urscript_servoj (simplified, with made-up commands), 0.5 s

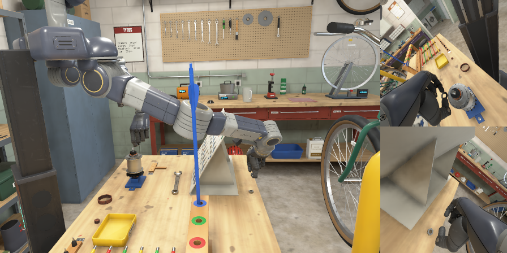R joints 54 68 -91 37 117 -64 -81, 563 -395 928, -4 4 -100, 62 79 1, 15, tips 17 26 106, 17 68 107, 6 43 74, -10 40 66, -22 39 59. L joints 19 92 -113 105 123 -47 -69, 271 -26 1030, 0 0 -100, 69 73 0, 6, tips 18 -31 107, 18 -61 108, 6 -44 64, -10 -42 58, -22 -41 52. Torso joints 713. Base. Camera -221 -1005 1393, 60 76 -26, 78 -63 -3
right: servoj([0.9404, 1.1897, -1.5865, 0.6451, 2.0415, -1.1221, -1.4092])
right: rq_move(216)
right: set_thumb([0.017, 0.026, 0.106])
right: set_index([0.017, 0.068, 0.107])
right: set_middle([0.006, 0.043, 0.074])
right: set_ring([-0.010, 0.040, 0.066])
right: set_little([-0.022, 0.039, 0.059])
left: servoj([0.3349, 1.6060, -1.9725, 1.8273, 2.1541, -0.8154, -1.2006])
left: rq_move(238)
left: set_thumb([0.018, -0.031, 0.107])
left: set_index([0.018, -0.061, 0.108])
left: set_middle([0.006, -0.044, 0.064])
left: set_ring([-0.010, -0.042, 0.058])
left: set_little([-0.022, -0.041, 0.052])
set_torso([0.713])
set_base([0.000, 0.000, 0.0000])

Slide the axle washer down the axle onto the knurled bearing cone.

right: servoj([0.9646, 1.1152, -1.5585, 0.5429, 2.0510, -1.0767, -1.2881])
right: rq_move(217)
right: set_little([-0.021, 0.039, 0.059])
left: servoj([0.3335, 1.6099, -1.9718, 1.8403, 2.1501, -0.8040, -1.1817])
left: rq_move(255)
left: set_thumb([0.017, -0.034, 0.105])
left: set_index([0.019, -0.055, 0.105])
left: set_ring([-0.010, -0.042, 0.057])
left: set_little([-0.021, -0.042, 0.052])
set_base([0.000, 0.000, 0.0002])
